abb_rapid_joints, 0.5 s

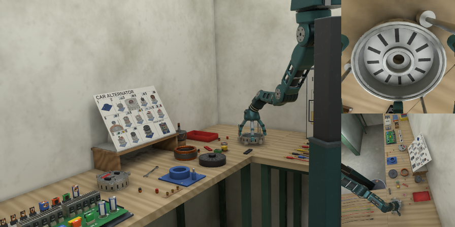R joints 2 33 55 28 -57 133, 610 21 47, 0 0 -100, -82 -57 0, 148, tips 0 -84 153, 73 42 153, -73 42 153. Torso joints 810. Base. Camera -1170 877 552, 96 -20 -18, -22 -97 -6
MoveAbsJ [2.4,32.5,54.7,28.0,-56.9,133.4], vmax, fine, tool0;
g_MoveTo 147.8;
Set_thumb [0.0,-84.2,152.5];
Set_index [72.7,42.0,152.6];
Set_middle [-72.7,42.0,152.6];
Set_torso [810.1];
Set_base [0.0,0.0,0.0];

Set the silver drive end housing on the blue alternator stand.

MoveAbsJ [2.5,32.5,53.2,28.6,-55.5,132.4], vmax, fine, tool0;
g_MoveTo 138.6;
Set_thumb [0.0,-77.3,152.7];
Set_index [65.7,38.2,152.8];
Set_middle [-65.7,38.2,152.8];
